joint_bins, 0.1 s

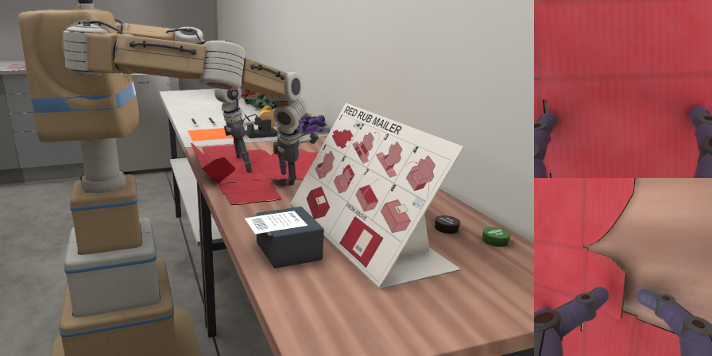R joints 86 26 -109 63 -48 20 -137, 515 -189 36, 11 42 -90, 3 -91 -41, 28, tips 0 -23 146, 0 22 147. L joints 87 -8 -111 65 -66 -6 -107, 444 37 15, 20 -1 -98, -2 -100 1, 126, tips 0 76 146, 0 -75 146. Torso joints 547. Base. Camera 95 -1381 502, 27 90 -35, 96 -29 0

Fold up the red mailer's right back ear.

124 127 128 121 132 134 125 56 128 128 128 128 128 128 128 128 128 128 128 128 128 241 128 129 128 128 127 128 128 128 128 128
